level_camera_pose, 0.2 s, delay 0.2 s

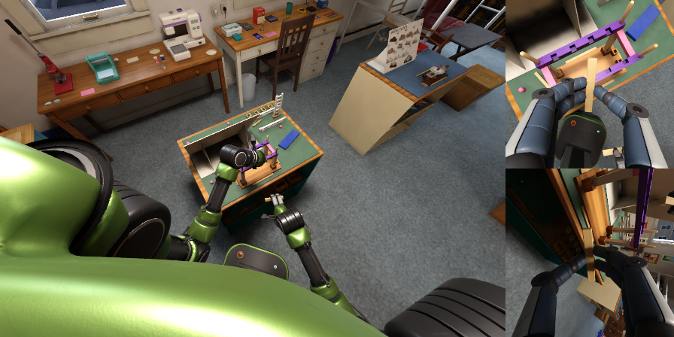R 102 795 279, -14 57 81, -10 -82 56, 7, tips 0 -13 145, 12 12 147, -12 12 147. L 11 698 438, 3 87 49, 100 -1 -3, 7, tips 0 13 145, 12 -12 146, -12 -11 146. Base. Camera 934, 0 87 49, 100 0 0
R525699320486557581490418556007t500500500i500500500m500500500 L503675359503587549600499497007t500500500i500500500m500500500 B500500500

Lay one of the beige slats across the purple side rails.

R525699320486557581490418556000t500508497i500493498m500493498 L504676365507592539599488511000t500491496i500506498m500508497
